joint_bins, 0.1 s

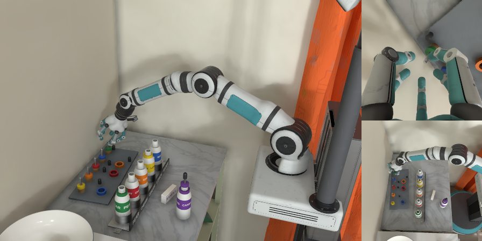R joints 15 62 58 6 30 -109, 862 -199 101, 49 -8 -87, 2 100 -8, 52, tips 0 -34 147, 32 -10 146, 20 28 146, -20 27 146, -32 -11 147. Torso joints 757. Base. Camera 139 1166 995, 23 -85 -46, -96 -28 4

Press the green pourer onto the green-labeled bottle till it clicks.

128 129 127 128 128 128 83 128 128 128 128 128 128 128 128 128 128 128 128 128 128 128 128 128 128 128
